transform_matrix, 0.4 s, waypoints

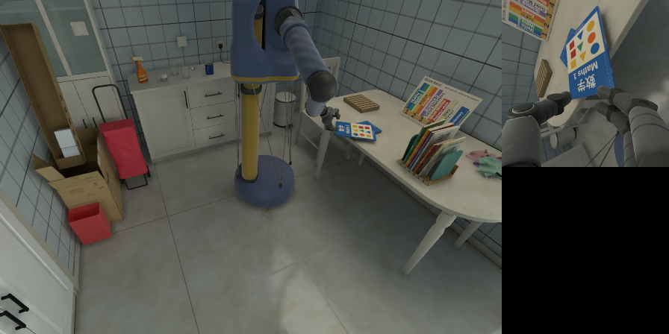R 432 -257 859, 60 49 -63, -30 -59 -75, 42, tips 0 -35 177, 15 29 178, -15 29 178. Base. Camera -89 -1807 1754, -2 77 -64, 100 3 1
matrix: 0.740 -0.301 0.602 0.432 -0.639 -0.595 0.488 -0.257 0.211 -0.746 -0.632 0.859; gripper: 0.042; thumb: 0.000 -0.035 0.177; index: 0.015 0.029 0.178; middle: -0.015 0.029 0.178
base: 0.000 0.000 0.000

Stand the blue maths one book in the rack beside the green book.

matrix: 0.691 -0.285 0.664 0.429 -0.692 -0.525 0.495 -0.254 0.208 -0.802 -0.560 0.848; gripper: 0.036; thumb: 0.000 -0.030 0.177; index: 0.015 0.028 0.178; middle: -0.015 0.028 0.178
